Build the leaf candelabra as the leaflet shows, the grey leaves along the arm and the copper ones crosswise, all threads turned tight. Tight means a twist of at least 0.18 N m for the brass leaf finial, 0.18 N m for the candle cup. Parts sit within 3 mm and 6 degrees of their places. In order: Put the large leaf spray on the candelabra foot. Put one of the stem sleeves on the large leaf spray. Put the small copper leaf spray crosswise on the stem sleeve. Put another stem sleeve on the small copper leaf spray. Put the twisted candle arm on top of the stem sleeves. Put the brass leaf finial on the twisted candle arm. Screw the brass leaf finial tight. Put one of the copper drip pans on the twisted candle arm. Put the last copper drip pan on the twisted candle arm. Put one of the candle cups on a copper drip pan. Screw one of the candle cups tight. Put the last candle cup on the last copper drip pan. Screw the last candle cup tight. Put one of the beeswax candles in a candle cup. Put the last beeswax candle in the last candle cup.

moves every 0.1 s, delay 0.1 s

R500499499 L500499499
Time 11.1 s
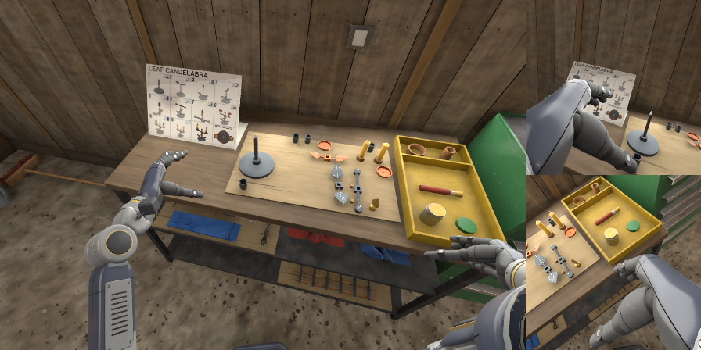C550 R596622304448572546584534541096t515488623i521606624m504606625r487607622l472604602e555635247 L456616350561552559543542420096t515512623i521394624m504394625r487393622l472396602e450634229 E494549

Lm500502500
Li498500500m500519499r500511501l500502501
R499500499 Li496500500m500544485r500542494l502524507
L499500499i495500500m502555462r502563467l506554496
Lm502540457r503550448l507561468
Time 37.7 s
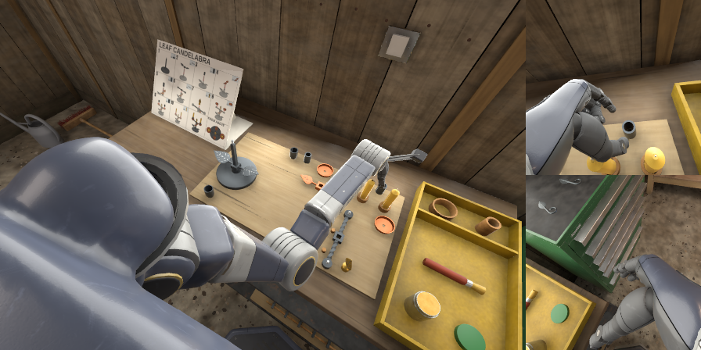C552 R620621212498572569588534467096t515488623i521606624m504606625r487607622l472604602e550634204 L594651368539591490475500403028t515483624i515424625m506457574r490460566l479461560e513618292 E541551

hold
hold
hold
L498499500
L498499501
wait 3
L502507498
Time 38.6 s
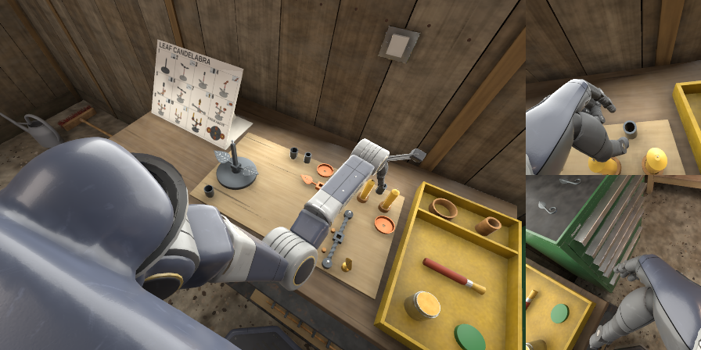C552 R620621212498572569588534467096t515488623i521606624m504606625r487607622l472604602e550634204 L594651368539591490475500403028t515483624i515424625m506457574r490460566l479461560e512618292 E541551

L505515497
L507518497
L507517498
L505514499
L503509499
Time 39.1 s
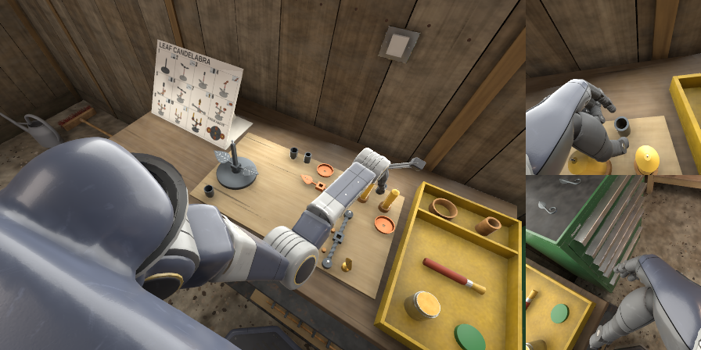C552 R620621212498572569588534467096t515488623i521606624m504606625r487607622l472604602e550634204 L597659367539592489475500403028t515483624i515424625m506457574r490460566l479461560e513617293 E541551

L501504499
hold
hold
Lt500496501i500504500
Lt500489501i500512500
Lt500489500i500512500
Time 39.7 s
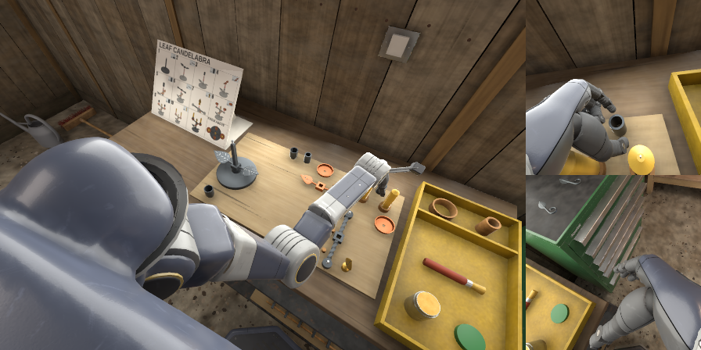C552 R620621212498572569588534467096t515488623i521606624m504606625r487607622l472604602e550634204 L598662367539591490475500403026t515482624i515424625m506457574r490460566l479461560e513617293 E541551

Lt500488500i500513500
Lt500498499i500503499
Lt500495498i500506498m500500499r500500499l500500499
Lt500491497i501509497m500500497r500500497l500500497
Lt501489497i502510497l501500497
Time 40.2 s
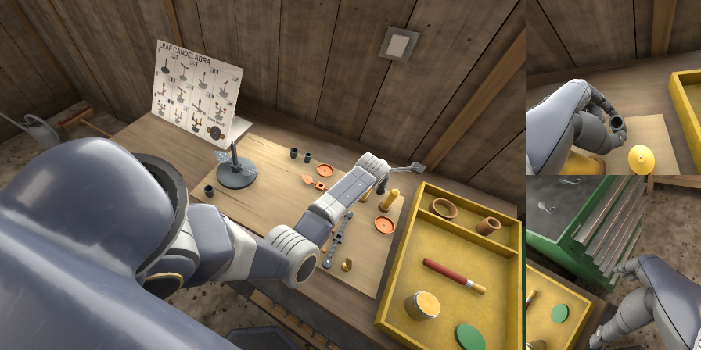C552 R620621212498572569588534467096t515488623i521606624m504606625r487607622l472604602e550634204 L598662367539592490475500403011t515472624i515436625m506457574r490460566l479461559e513617293 E541551

L499497500t501489497i502510497m500500497r500500497
L499487500m500500497r500500497l501499497
L498475500m500500497
L492465500500499499500m500500497r500500497l500500498
L484460501500497499500m500500497r500499497l500500498
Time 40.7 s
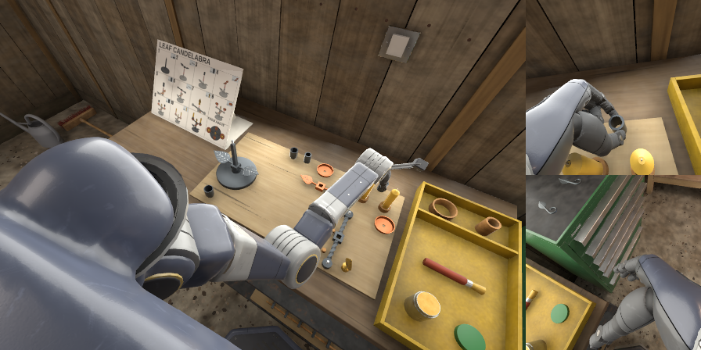C552 R620621212498572569588534467096t515488623i521606624m504606625r487607622l472604602e550634204 L598657367539591490475500403009t515471624i516437625m506456569r490460561l479460555e514617293 E541551

L470465504500495500500e496505493
L457473506500493500500m500500497r500499498l500499498
L449482507500492500500
L446486508500492501500m500499497r499499498
L445488509499491501500
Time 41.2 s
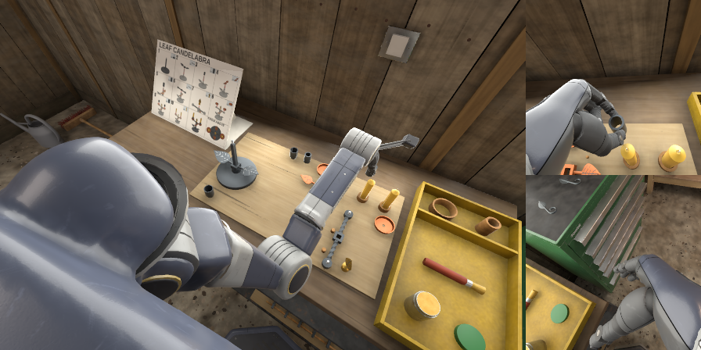C552 R620621212498572569588534467096t515488623i521606624m504606625r487607622l472604602e550634204 L580640370541591495485501401009t515471624i516437625m506456565r490459557l479460552e509621289 E541551

L446488508499491500500t502490498l500499499
L446488508500491500500
L446488508500491500500
L445488508499491500500
L446487508499492500500
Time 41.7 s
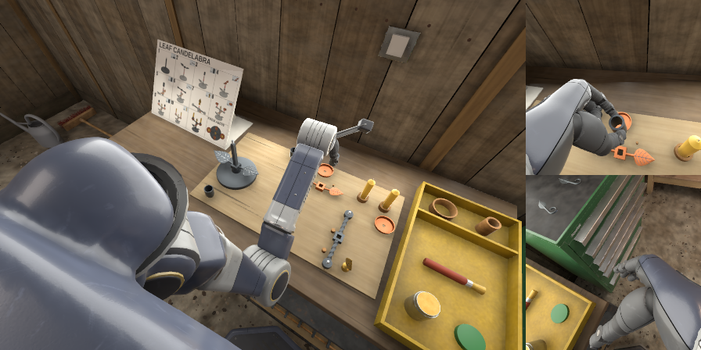C552 R620621212498572569588534467096t515488623i521606624m504606625r487607622l472604602e550634204 L551633375541591502502501400010t516471624i516437625m506455563r490458556l478459551e500626287 E541551

L447487508500492501500
L447488508500491501500
L447487508500491500500
L447487507500491500500
L447488507500491500500
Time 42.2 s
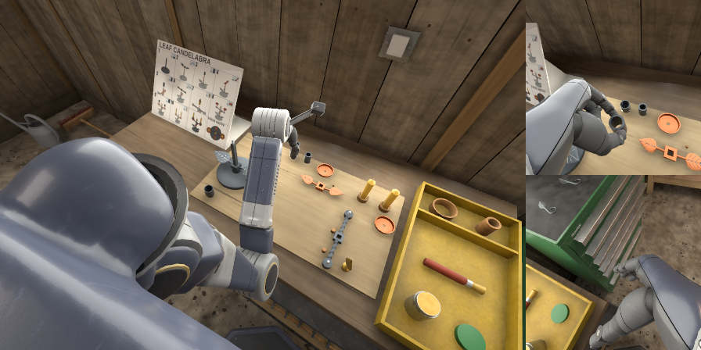C552 R620621213498572569588534467096t515488623i521606624m504606625r487607622l472604602e550634204 L522626379540591508519500402010t516471624i516437625m506455563r490458556l478459551e495628289 E541551

L447487507500492500500e503495513
L447487508500492500500
L448487508500491500500
L449487507500491500500
L453490506500492501500
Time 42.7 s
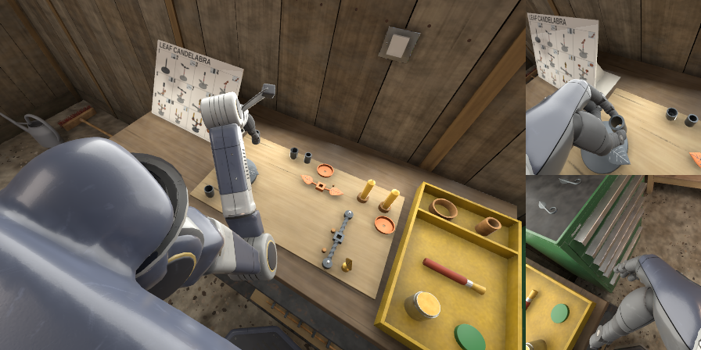C552 R620621213498572569588534467096t515488623i521606624m504606625r487607622l472604602e550634204 L493619384539591515535500406010t516471624i516437625m506455563r490458556l478459551e495626297 E541551

L468499504500495501500
L483508502500497500500
L493508500
hold
hold
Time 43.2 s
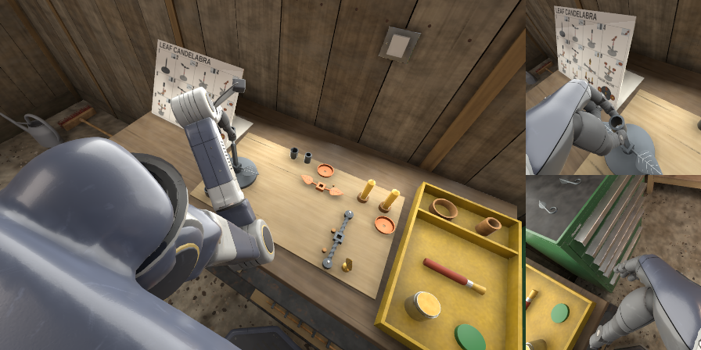C552 R620621212498572569588534467096t515488623i521606624m504606625r487607622l472604602e550634204 L478620387537591518543500410010t516471624i516437625m506455563r490458556l478459551e494625301 E541551

hold
hold
hold
L500499498
hold
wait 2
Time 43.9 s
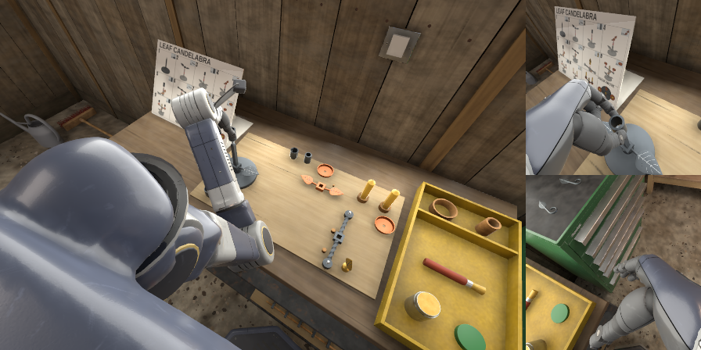C552 R620621213498572569588534467096t515488623i521606624m504606625r487607622l472604602e550634204 L478620386537591518543500410010t516471624i516437625m506455563r490458556l478459551e494625301 E541551

L500504500499500500500
L499508500
L499510500
L499511499
L500511499
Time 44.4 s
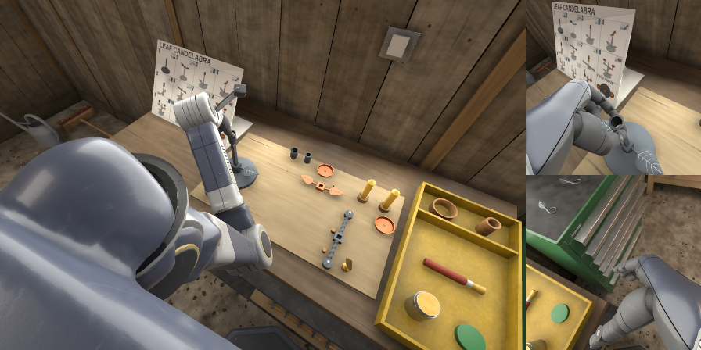C552 R620621213498572569588534467096t515488623i521606624m504606625r487607622l472604602e550634204 L478623387537591517543499410010t516471624i516437625m506455563r490458556l478459551e493626299 E541551

L500512499
L499515499
L499520499
L500528499
L500534499
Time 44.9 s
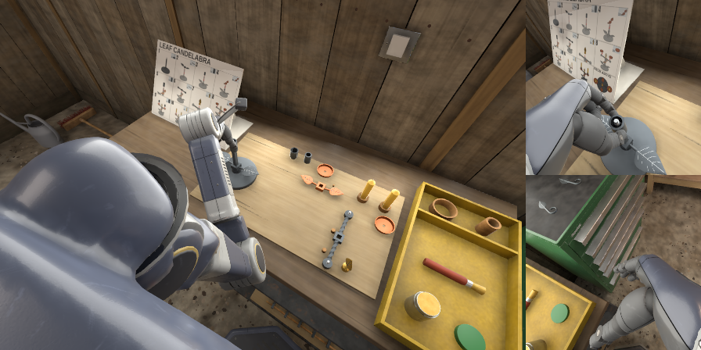C552 R620621213498572569588534467096t515488623i521606624m504606625r487607622l472604602e550634204 L478633387537591517543499410010t516471624i516437625m506455563r490458556l478459551e489629293 E541551

L499534499
L499530499
L499521499
L499512499
L499505499
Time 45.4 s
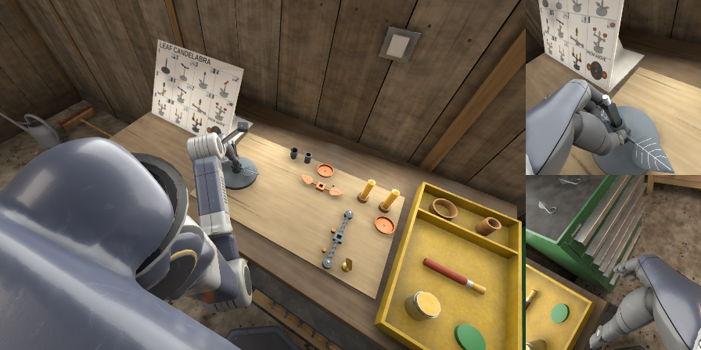C552 R620621213498572569588534467096t515488623i521606624m504606625r487607622l472604602e550634204 L478649387537591517543499410010t516471624i516437625m506455563r490458556l478459551e483632283 E541551

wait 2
Lt500494499i500505499
Lt500501500i500501500
Lt500502500i500499500
Lt500503500i500497500
L500500500t500503500i500496500
Lt500507500i500492500m500501503r500501502l500501501
Lt500508500i500491500m500500506r501503503l501503503
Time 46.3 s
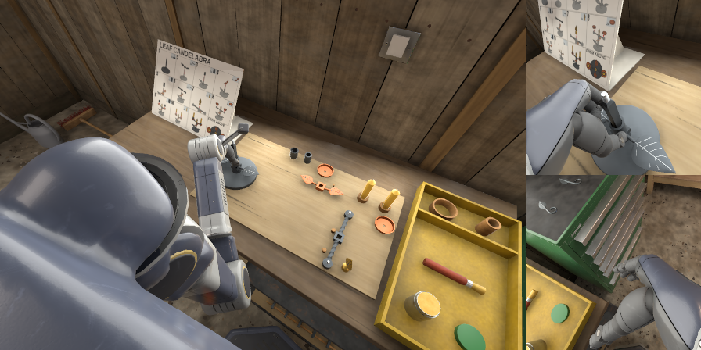C552 R620621213498572569588534467096t515488623i521606624m504606625r487607622l472604602e550634204 L478650387537591517543499410016t516475624i516433625m506455563r490458556l478459551e482632283 E541551

Lm500501507r500501506l501502505
Lm500500506r500500504
Lm500500505r500501503l500500502
Li500499500r500500502l500500502
Lm500500502r500500502
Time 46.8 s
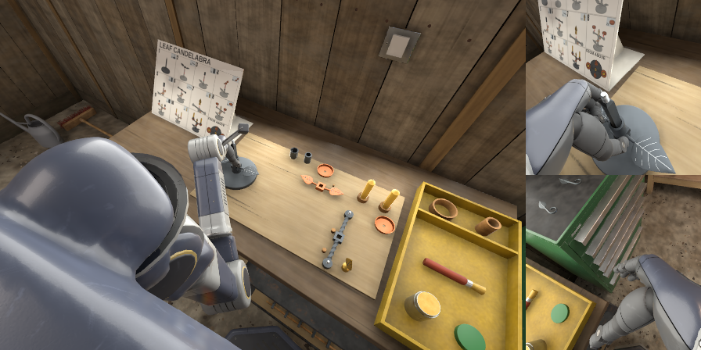C552 R620621213498572569588534467096t515488623i521606624m504606625r487607622l472604602e550634204 L478650387537591517543499410027t515482624i516424625m506456573r490460562l478461556e482632283 E541551

L497494498r500500502
L493484496m500500501r500500502l501500502
L492473496500501500500r500500502
L494462498500503500500
L506459504500508499500l500500501
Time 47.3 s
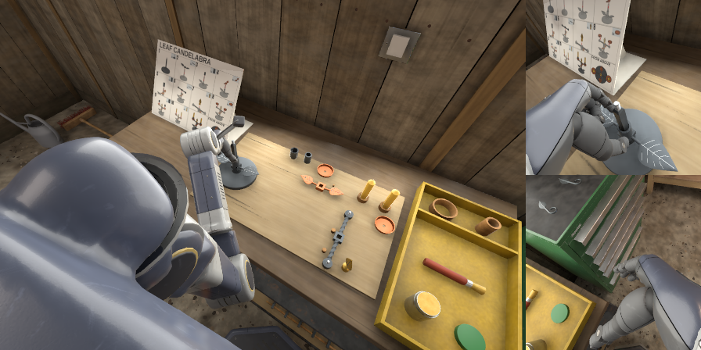C552 R620621213498572569588534467096t515488623i521606624m504606625r487607622l472604602e550634204 L476641386537591517542499409027t515482624i516424625m506456574r490460565l479461559e484632286 E541551

L522464512500513499500
L534476514500516499500
L541489509500517499500e514490516
L544501502500518498500
L546510495500518498500
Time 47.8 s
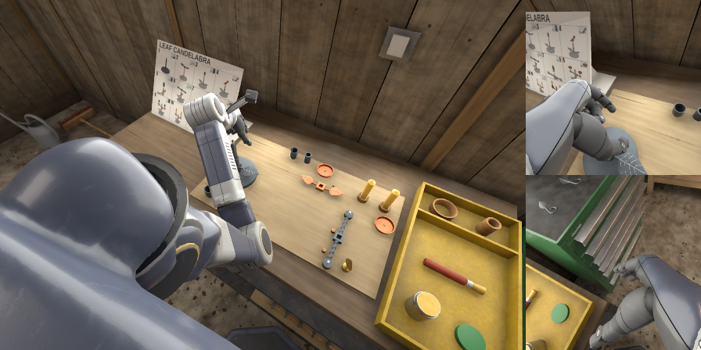C552 R620621213498572569588534467096t515488623i521606624m504606625r487607622l472604602e550634204 L492628390542591506516499401027t515482624i516424625m506456574r490460566l479461560e493625301 E541551

L545516490501518498500
L545521487501518498500
L544523486500517498500
L543524485500517498500
L543524485500517499500
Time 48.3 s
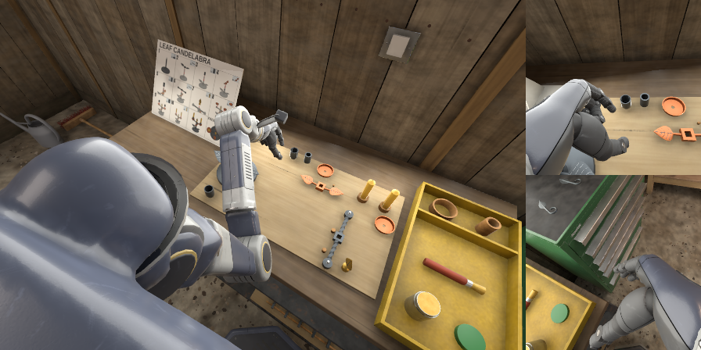C552 R620621212498572569588534467096t515488623i521606624m504606625r487607622l472604602e550634204 L517638384544589491481499402027t515482624i516424625m506456574r490460566l479461560e493627295 E541551

L543524485500516499500
L542523485500516498500
L540523485500516498500
L533521487501513499500
L521518491501506499500
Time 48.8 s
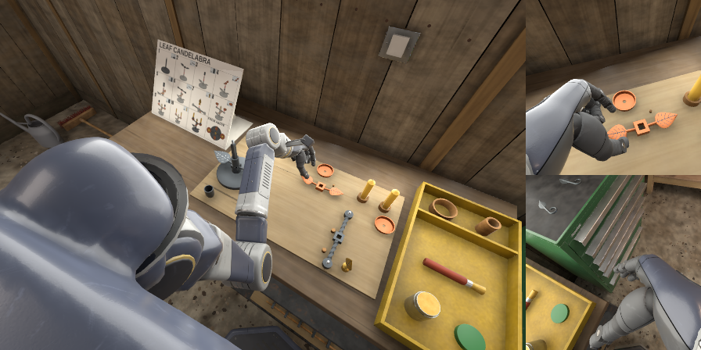C552 R620621213498572569588534467096t515488623i521606624m504606625r487607622l472604602e550634204 L541652375541588477452499412027t515482624i516424625m506456574r490460566l479461560e493628292 E541551

L510512495500502499500
L503505497
hold
hold
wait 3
L498499501
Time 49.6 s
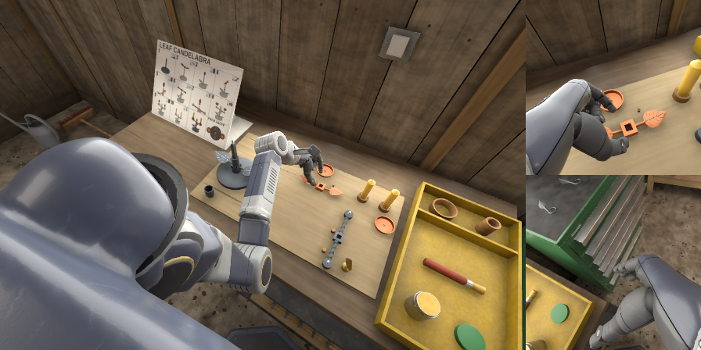C552 R620621212498572569588534467096t515488623i521606624m504606625r487607622l472604602e550634204 L545657373540588476449500414027t515482624i516424625m506456574r490460566l479461560e493628291 E541551

hold
hold
hold
L503507497
L506515495
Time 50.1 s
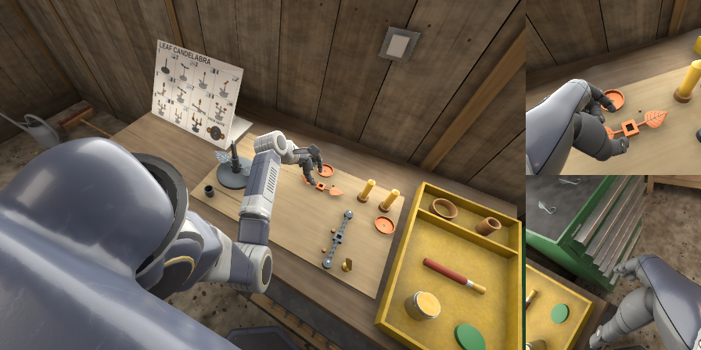C552 R620621212498572569588534467096t515488623i521606624m504606625r487607622l472604602e550634204 L545656374540588476449500414027t515482624i516424625m506456574r490460566l479461560e493628291 E541551

L507518495
L508516495
L506513495
L504510496
hold
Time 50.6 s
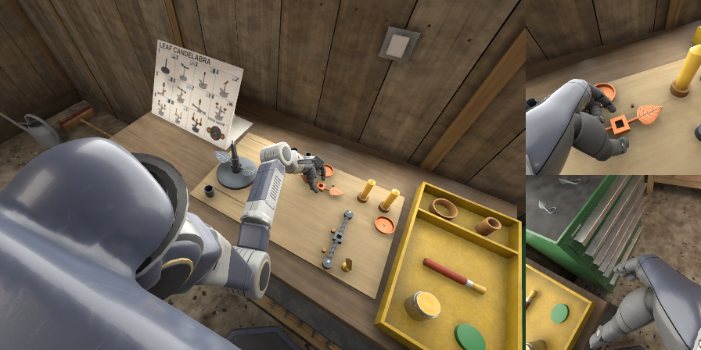C552 R620621212498572569588534467096t515488623i521606624m504606625r487607622l472604602e550634204 L549665372540588476449500414027t515482624i516424625m506456574r490460566l479461560e491629289 E541551

L500501499
L499500500
Lt499500500
Lt499496500i499504500
Lt499488500i499512500
Li500512500
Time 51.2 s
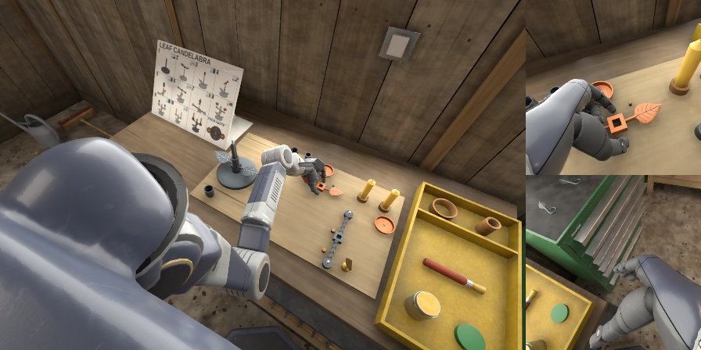C552 R620621213498572569588534467096t515488623i521606624m504606625r487607622l472604602e550634204 L549666371540588476449500414025t516481624i515426626m506456574r490460566l479461560e491629289 E541551

Lt500489500i501513500
Lt500491500i501506500
Lt500497499i501506498
Lt501490496i502513495m500500497r500499498l500499498
Lt501483494i503520493r500500497l501500497
